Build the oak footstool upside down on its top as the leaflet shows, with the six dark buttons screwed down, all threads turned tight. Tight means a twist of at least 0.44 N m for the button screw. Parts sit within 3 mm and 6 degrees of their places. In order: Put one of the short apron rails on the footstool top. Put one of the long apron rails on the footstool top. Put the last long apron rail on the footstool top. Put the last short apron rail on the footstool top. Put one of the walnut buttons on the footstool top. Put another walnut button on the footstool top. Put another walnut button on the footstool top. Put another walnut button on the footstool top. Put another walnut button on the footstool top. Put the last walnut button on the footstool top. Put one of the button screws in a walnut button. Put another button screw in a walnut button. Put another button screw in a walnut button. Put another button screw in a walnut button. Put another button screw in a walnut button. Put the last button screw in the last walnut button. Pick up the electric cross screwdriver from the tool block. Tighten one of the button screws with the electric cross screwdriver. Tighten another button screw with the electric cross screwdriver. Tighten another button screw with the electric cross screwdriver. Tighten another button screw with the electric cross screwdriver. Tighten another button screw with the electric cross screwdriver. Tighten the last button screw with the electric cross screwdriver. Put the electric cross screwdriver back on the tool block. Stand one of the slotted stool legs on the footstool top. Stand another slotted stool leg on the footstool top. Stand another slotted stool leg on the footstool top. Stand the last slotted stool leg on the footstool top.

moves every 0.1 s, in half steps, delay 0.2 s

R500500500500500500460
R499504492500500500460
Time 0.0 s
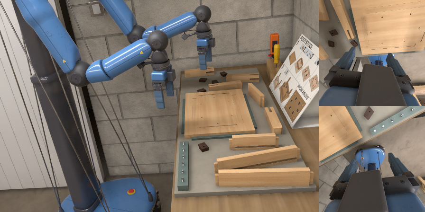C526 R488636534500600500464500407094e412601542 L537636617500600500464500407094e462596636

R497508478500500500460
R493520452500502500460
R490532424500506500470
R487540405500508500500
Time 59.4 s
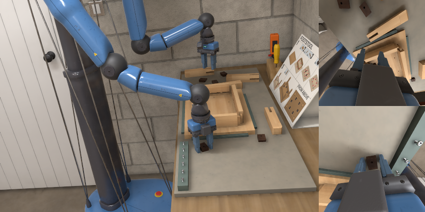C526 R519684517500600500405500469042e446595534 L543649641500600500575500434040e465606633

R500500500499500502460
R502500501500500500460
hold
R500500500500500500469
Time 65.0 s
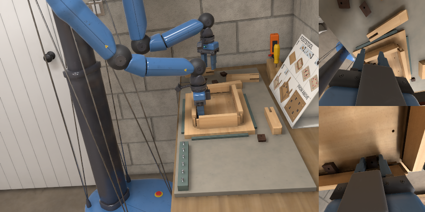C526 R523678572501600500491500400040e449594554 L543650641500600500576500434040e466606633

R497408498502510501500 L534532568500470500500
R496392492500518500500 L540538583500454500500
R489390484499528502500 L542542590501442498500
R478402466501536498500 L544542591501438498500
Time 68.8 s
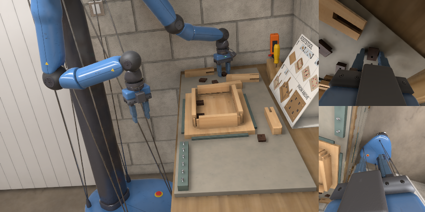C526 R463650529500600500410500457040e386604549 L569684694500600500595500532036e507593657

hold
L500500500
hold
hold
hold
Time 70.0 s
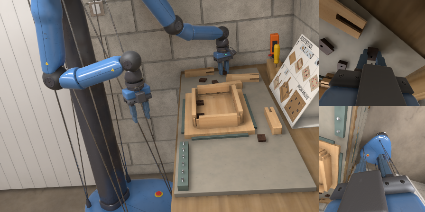C526 R463650529500600500410500457040e386604549 L570678694500600500595500532027e503595655

L491390476499508502500
L483400452499510502500
L478414430499514502500
L471438410499514502500
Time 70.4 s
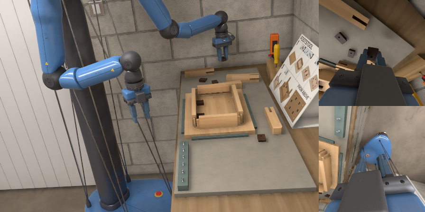C526 R463650529500600500410500457040e386604549 L568654691500600501596499527027e497598650

L466460399499514502500
L464478392499514502500
L462490388499514502500
L461498385499512502500
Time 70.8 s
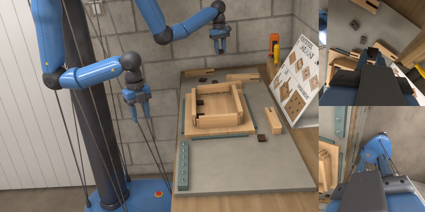C526 R463650529500600500410500457040e386604549 L562642670500600501599500517027e488603641

L463502387500512500500
L463508389500514500500
L463514389497514500500
L464528392497514500500
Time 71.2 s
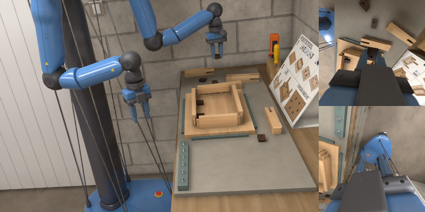C526 R463650529500600500410500457040e386604549 L553641645500600501600500507027e476605634

L466546399499514502500
L474570415499512502500
L480592434498510499500
L486602459498506499500
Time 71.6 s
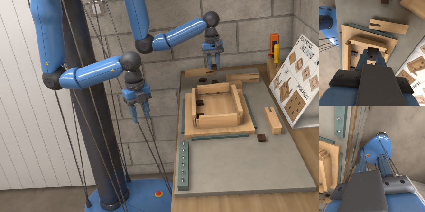C526 R463650529500600500410500457040e386604549 L546649623499600501600501496027e468606633

L493600480498504499500
L498576493
L498546499
L500522500
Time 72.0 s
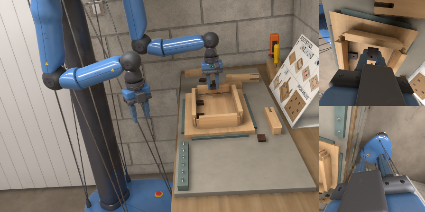C526 R463650529500600500410500457040e386604549 L543670615500600501600501491027e466606633

hold
hold
hold
L500510500
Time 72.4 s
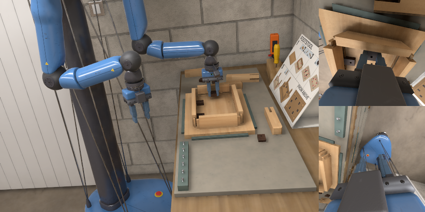C526 R463650529500600500410500457040e386604549 L543675615500600500600500491027e466606633

L503518500
L503518500
L502514501
L500508507
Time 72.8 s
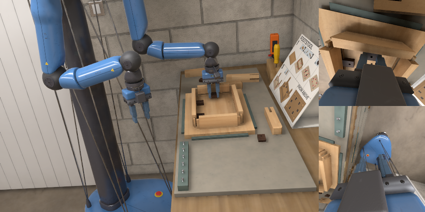C526 R463650529500600500410500457040e386604549 L544678615500600500600500491027e467606633

L500500510
L500500513
L502500511
hold
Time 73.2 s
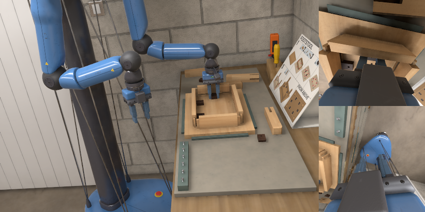C526 R463650529500600500410500457040e386604549 L544679617500600500600500491027e467606633

hold
hold
L500500500500500500513
hold
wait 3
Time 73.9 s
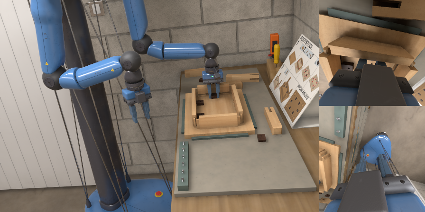C526 R463650529500600500410500457040e386604549 L544679618500600500600500491027e467606633

hold
hold
hold
L499482502500500500512
L499458502
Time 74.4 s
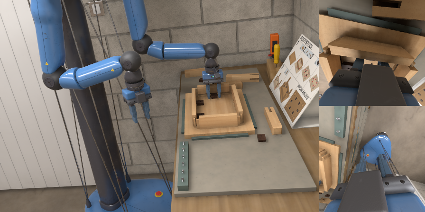C526 R463650529500600500410500457040e386604549 L544679618500600500600500491040e467606633

L500426503
L502400507
L505390524500496500500
L506392545499492502500
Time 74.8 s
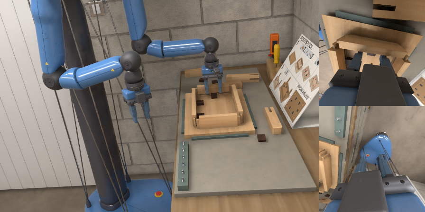C526 R463650529500600500410500457040e386604549 L544666618500600500600500491052e465606633

L513410572499492502500
L519434597502492501500
L521464614502492501500
L521488621502492501500
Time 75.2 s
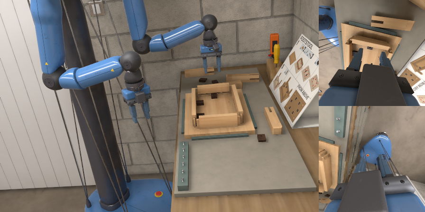C526 R463650529500600500410500457040e386604549 L546645631500600499600500496052e469606633

L521514621502490501500
L520540613500490500500
L516570595500492500500
L513594572503492500500
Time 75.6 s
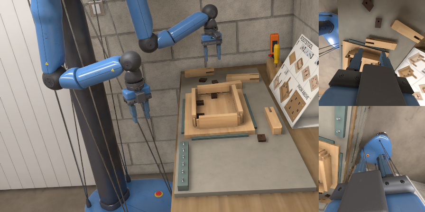C526 R463650529500600500410500457040e386604549 L551644656500600499600500504052e477605636

L508606546503494500500
L503606522503496500500
L501584508
L500552500
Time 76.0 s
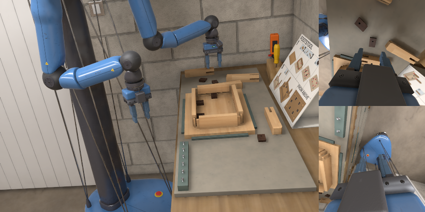C526 R463650529500600500410500457040e386604549 L553665670499600499600501509052e480604639

L498524499
L500508500
hold
L500500500
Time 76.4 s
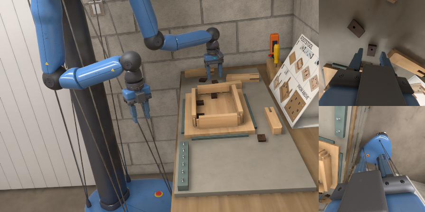C526 R463650529500600500410500457040e386604549 L553675670499600500600501509052e481604639

L500502500500502500490
L502514501498510499500
L503528502498516499500
L503536502500514500500
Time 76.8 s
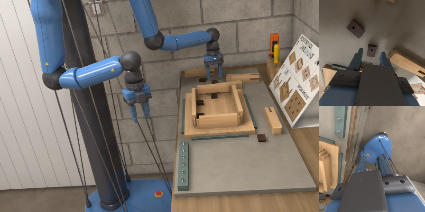C526 R463650529500600500410500457040e386604549 L553677670500600500600500506052e481604639

L503536500
L501522498
L498508499
hold
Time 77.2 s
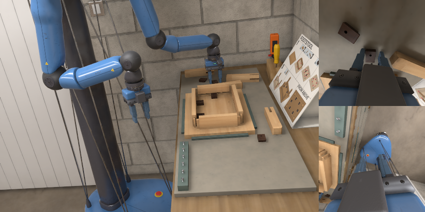C526 R463650529500600500410500457040e386604549 L554684671500600500600500500042e483604640

hold
L500500500500500500460
L500500500500500500460
L500500500500500500460
hold
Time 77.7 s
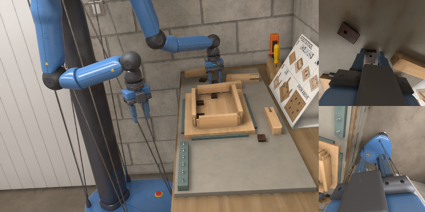C526 R463650529500600500410500457040e386604549 L553684671500600500600500500042e483604640

L500500500500500500462
hold
hold
hold
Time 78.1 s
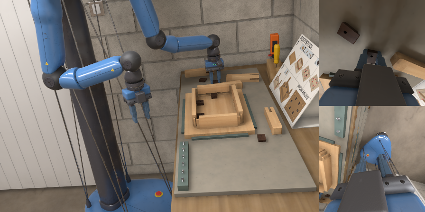C526 R463650529500600500410500457040e386604549 L553684671500600500600500500027e483604640

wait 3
L500484500
L500462497
L498436486
L496416469
L492418441500502500500
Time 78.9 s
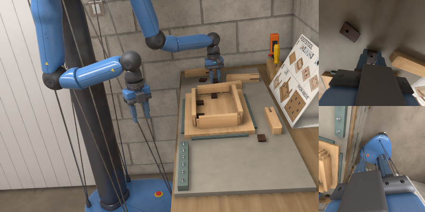C526 R463650529500600500410500457040e386604549 L553678670500600500600500500027e480604639

L488432413
L484454395499502502500
L483472387
L485488384497502500500
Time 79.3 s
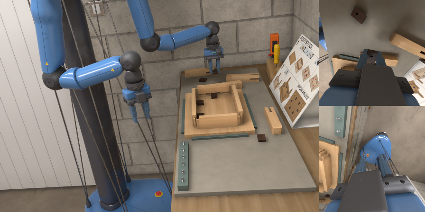C526 R463650529500600500410500457040e386604549 L552662655500600501600500499027e473605635

L484496382497504500500
L484500382
L484502382498502499500
L484500382498504499500
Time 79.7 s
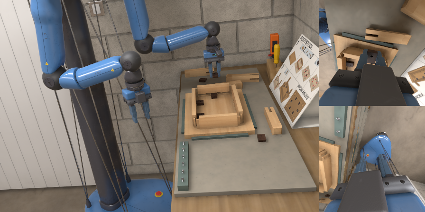C526 R463650529500600500410500457040e386604549 L548659629500600500600500496027e468606633

L484500380
L484500380499502502500
L485502381499502502500
L485504381499502502500
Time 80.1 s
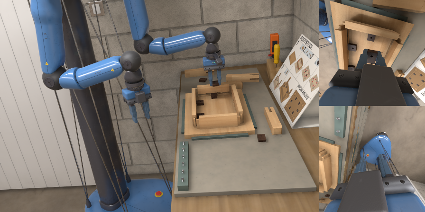C526 R463650529500600500410500457040e386604549 L544659603501600501600499494027e471605631

L485506381497504500500
L484514382
L483526387
L487546402
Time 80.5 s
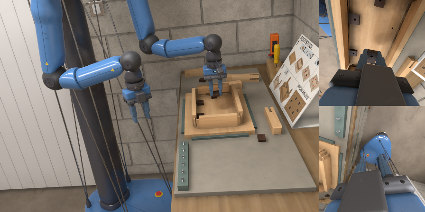C526 R463650529500600500410500457040e386604549 L541660578500600500600500492027e478604624

L491560423500502500500
L494556455
L498542483
L500522497
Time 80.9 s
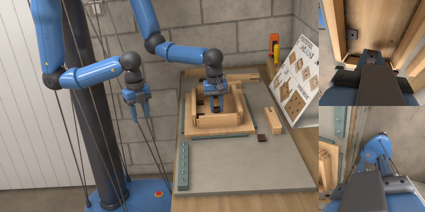C526 R463650529500600500410500457040e386604549 L539671558500600501600500491027e484602615

hold
hold
hold
hold
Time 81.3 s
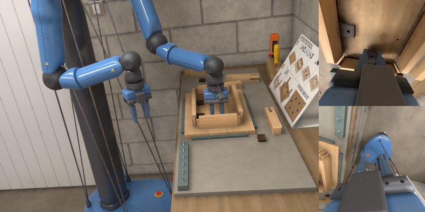C526 R463650529500600500410500457040e386604549 L538675558500600500600500491027e484602614

L501510498
L500518500
L500518500
L500514500
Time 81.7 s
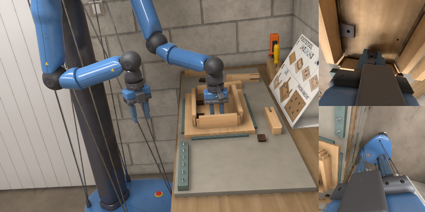C526 R463650529500600500410500457040e386604549 L539676557500600500600500491027e485602614

L499506494
L498500489
L498500486
L498500489
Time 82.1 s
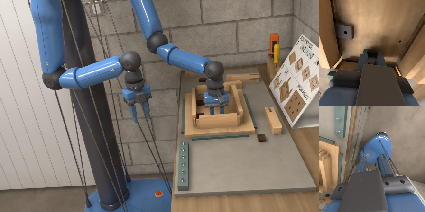C526 R463650529500600500410500457040e386604549 L538679557500600500600500491027e485601613

L499500494
hold
hold
L500500500498500499513
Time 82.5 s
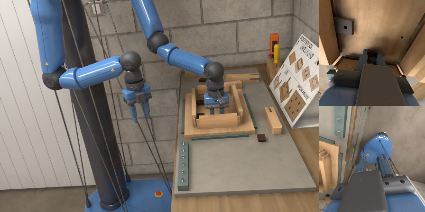C526 R463650529500600500410500457040e386604549 L538679555500600500600500491027e486601612

hold
hold
hold
L500500500
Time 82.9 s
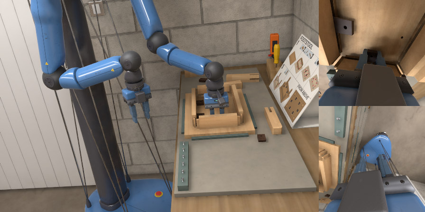C526 R463650529500600500410500457040e386604549 L538679555501600500600499491029e485601612

hold
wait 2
L500484500
L500464503500500500512
L499440517500504500500
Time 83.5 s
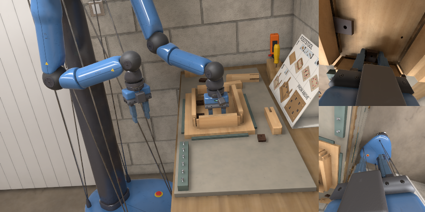C526 R463650529500600500410500457040e386604549 L538678555500600500600500491040e485601612

L500424540500508500500
L498434572502518501500
L498452599502530501500
L499472614500542500500
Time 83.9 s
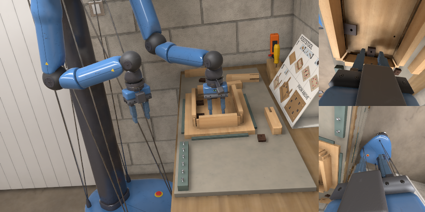C526 R463650529500600500410500457040e386604549 L538665561501600499599499486044e481603619

L499486617500552500500
L499494617502556501500
L501500618503560500500
L501502618503562500500
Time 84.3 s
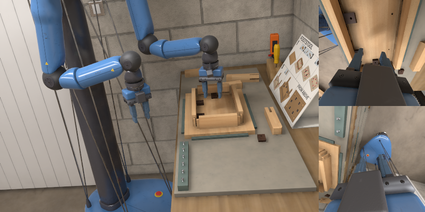C526 R463650529500600500410500457040e386604549 L538659586500600499589499454052e470605631

L499500620502560501500
L499500620502560501500
L501502618501560498500
L498502619501560498500
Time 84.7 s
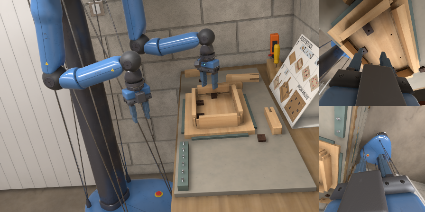C526 R463650529500600500410500457040e386604549 L538659612499600499559500420052e461605634

L499500620503562500500
L499502620503562500500
L501502618503560500500
L499504617503560500500
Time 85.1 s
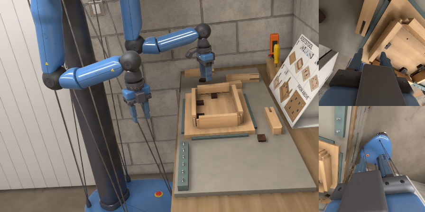C526 R463650529500600500410500457040e386604549 L538659638500600499517499401052e459605632

L499508620503560500500
L501518618503552500500
L500530613503544500500
L499550597503532500500
